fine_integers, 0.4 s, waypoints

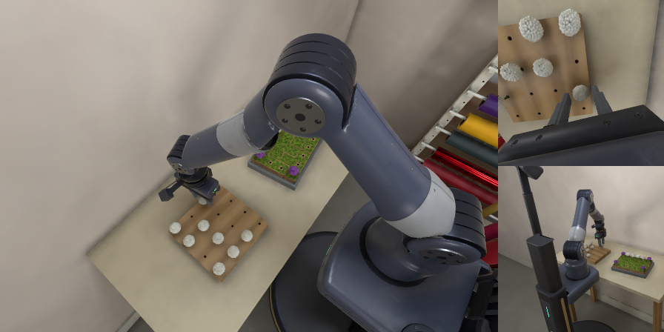R 536 173 69, 0 0 -100, 99 14 0, 41. Base. Camera 228 332 770, 33 -40 -86, -78 -63 -1
53568,17328,6910,20602,23716,89,4112,0,0,0

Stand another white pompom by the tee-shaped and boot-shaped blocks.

53530,17370,5738,20581,23651,41,4112,36,-57,0
